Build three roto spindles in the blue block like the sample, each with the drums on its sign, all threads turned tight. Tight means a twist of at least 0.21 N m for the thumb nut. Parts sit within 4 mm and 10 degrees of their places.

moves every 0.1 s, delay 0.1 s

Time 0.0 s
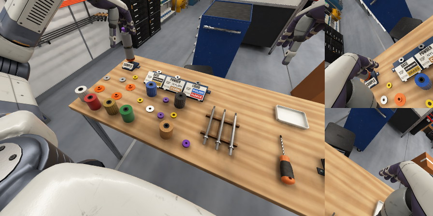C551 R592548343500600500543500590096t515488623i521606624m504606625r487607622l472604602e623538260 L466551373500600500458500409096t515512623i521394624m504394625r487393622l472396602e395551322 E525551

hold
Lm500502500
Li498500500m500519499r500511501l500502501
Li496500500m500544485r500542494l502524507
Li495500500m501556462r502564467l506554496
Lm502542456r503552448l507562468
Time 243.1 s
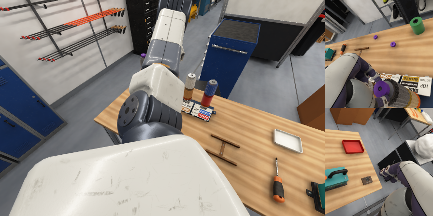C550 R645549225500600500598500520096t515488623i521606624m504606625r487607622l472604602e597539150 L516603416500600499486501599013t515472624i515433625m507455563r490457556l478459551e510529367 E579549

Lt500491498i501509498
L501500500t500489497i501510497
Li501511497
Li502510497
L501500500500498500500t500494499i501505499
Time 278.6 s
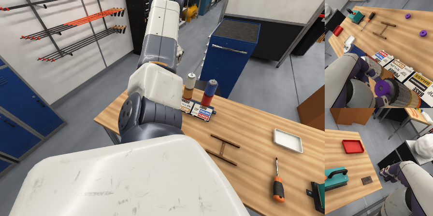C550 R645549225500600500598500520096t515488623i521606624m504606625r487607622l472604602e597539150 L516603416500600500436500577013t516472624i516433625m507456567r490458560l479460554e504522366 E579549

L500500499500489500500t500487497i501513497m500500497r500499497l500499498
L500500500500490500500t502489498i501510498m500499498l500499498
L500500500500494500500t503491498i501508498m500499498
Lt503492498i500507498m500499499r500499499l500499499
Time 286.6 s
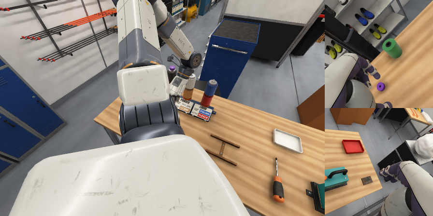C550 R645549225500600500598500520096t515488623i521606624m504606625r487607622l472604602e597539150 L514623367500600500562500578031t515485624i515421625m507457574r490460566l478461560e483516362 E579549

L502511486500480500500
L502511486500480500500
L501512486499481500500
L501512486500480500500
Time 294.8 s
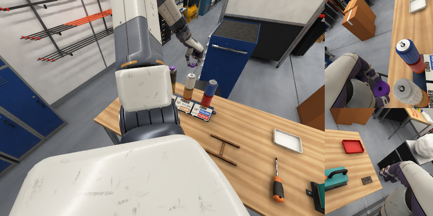C550 R645549225500600500598500520096t515488623i521606624m504606625r487607622l472604602e597539150 L542594407500600500400500498013t515472624i515434625m507455563r490457556l478458551e485500353 E579549

hold
L499504496
L499506491
L499508487
L500508486
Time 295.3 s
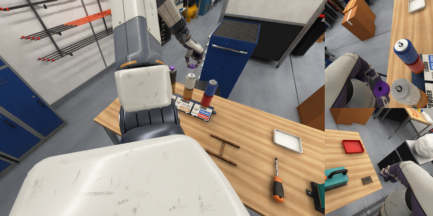C550 R645549225500600500598500520096t515488623i521606624m504606625r487607622l472604602e597539150 L542595406500600500400500498013t515472624i515434625m507455563r490457556l478458551e484500352 E579549

L500507490
L500506495
L500507498
L500507500
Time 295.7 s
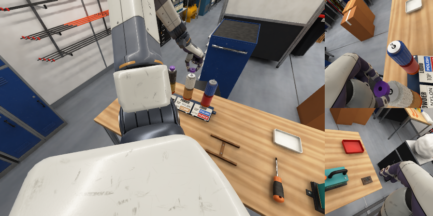C550 R645549225500600500598500520096t515488623i521606624m504606625r487607622l472604602e597539150 L542598402500600500400500498013t515472624i515434625m507455563r490457556l478458551e483499352 E579549

L500505500
L500503500
hold
hold
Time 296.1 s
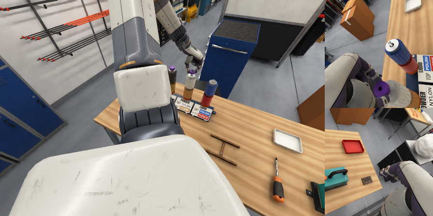C550 R645549225500600500598500520096t515488623i521606624m504606625r487607622l472604602e597539150 L542601401500600500400500498013t515472624i515434625m507455563r490457556l478458551e483501353 E579549

hold
L500502501t502484495i503517495r500499500
L500504501t501486496i502514496
L500505500t501488497i502512497
L501504500500501500500t501489497i502511497
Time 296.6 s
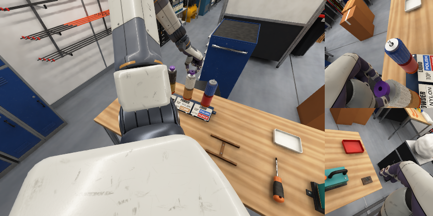C550 R645549225500600500598500520096t515488623i521606624m504606625r487607622l472604602e597539150 L542601402500600500400500498013t516472624i515433625m507455563r490457556l478458551e483501353 E579549

L500502500500506500500t501490497
L500500500500514500500t500490498
L500500501500527500500t500488497
L501500501500540500500t500484496i502515496
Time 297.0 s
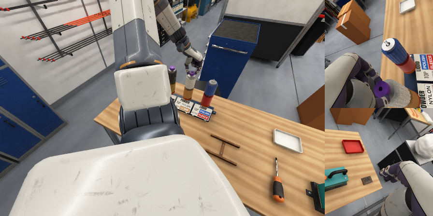C550 R645549225500600500598500520096t515488623i521606624m504606625r487607622l472604602e597539150 L542602402500600500400500508014t516473624i515434625m507455563r490457556l478458551e483503355 E579549

L501500501500550500500
L500501500500554500500
L500500500500555500500t500485496i502514496
L500500500500555500500t500486496i502513496
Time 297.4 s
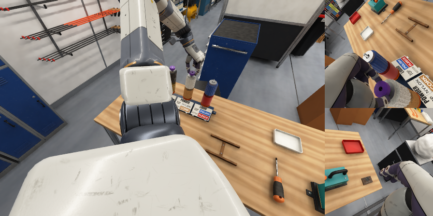C550 R645549225500600500598500520096t515488623i521606624m504606625r487607622l472604602e597539150 L542602401500600500427500569014t516473624i515434625m507455563r490457556l478458551e487516363 E579549

L500500500500555501500t500488497i502512497e534525510
L500500500500555501500
L501500500500556501500
L501500500499556500500
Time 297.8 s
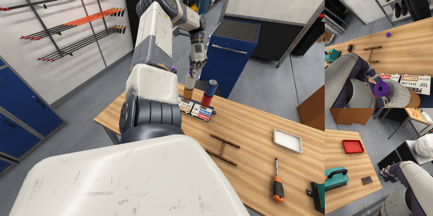C550 R645549225500600500598500520096t515488623i521606624m504606625r487607622l472604602e597539150 L542602402500600501490499599014t516473624i515433625m507455563r490457556l478458551e500526367 E579549

L501500500499555500500t500489497
L500500499500556500500
L500500500500556500500e509479490
L500500500500556500500
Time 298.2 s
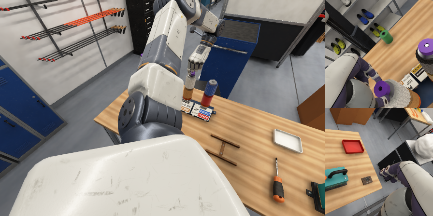C550 R645549225500600500598500520096t515488623i521606624m504606625r487607622l472604602e597539150 L542602402500600500573500568014t516473624i515433625m507455563r490457556l478458551e511523365 E579549

L500500500500555500500
L500500500500555500500
L500500501500555500500
L500500501500555499500
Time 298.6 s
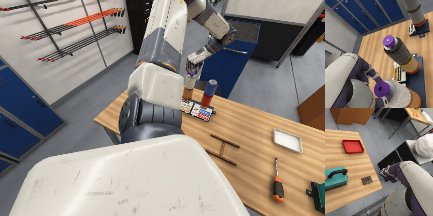C550 R645549225500600500598500520096t515488623i521606624m504606625r487607622l472604602e597539150 L542602402500600500600500493014t516473624i515433625m507455563r490457556l478458551e508514361 E579549

L500500500500555499500e469480491
L500500500501556500500
L500500500501555500500
L500500500500555500500
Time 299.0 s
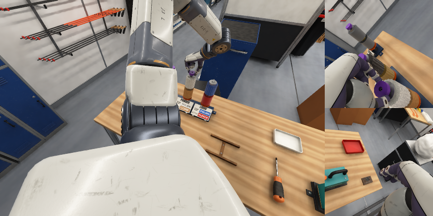C550 R645549225500600500598500520096t515488623i521606624m504606625r487607622l472604602e597539150 L542602402500600500563500423014t516473624i515434625m507455563r490457556l478458551e496506358 E579549

L500500500500552500500
L500500500500545500500e473490488
L500500500500527500500
L500500500500510499500
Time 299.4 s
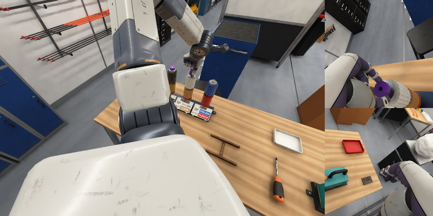C550 R646549225500600500598500520096t515488623i521606624m504606625r487607622l472604602e597539150 L542603402499600500493500400014t516473624i515434625m507455563r490457556l478458551e481501353 E579549

hold
L501499500500500500500t499487497i502513496
hold
L500500500
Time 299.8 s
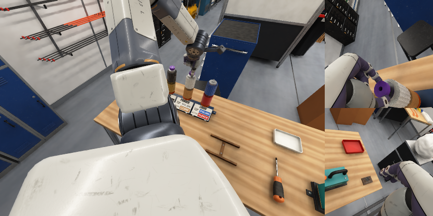C550 R645549225500600500598500520096t515488623i521606624m504606625r487607622l472604602e597539150 L542603401500600500484500401014t516473624i515433625m507455563r490457556l478458551e479500352 E579549

L500500500500499500500t499490498i501510498
L500500500500495500500t500497499i500503499
L500500500500488500500t500501500i500499500
L500500500500474500500t500503500i500497500
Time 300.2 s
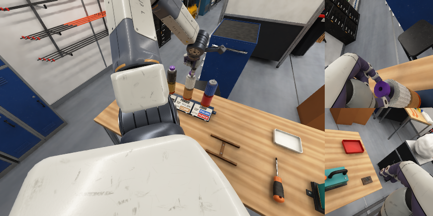C550 R645549225500600500598500520096t515488623i521606624m504606625r487607622l472604602e597539150 L542602402500600500485500401014t515473624i515433625m507455563r490457556l478458551e480501352 E579549

L500500501500460500500t501504500i500496500
L501500501500451500500e532511512
L501501500500447500500
L501500500500445501500t500501500m500500501r500501501l500500501
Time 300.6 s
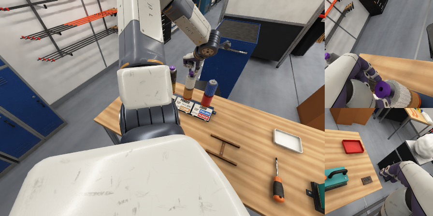C550 R645549225500600500598500520096t515488623i521606624m504606625r487607622l472604602e597539150 L542602402500600500538500408021t516478624i515429625m507455563r490457556l478458551e489504356 E579549

L500500500499445501500i500499500m500501505r500502503l500502504
L499500500499445500500m500500506r500503505l500501503e532518508
L499501500500445500500t499501500m499500506r500502506l501502505
L500500500500445500500m499500506l501500503
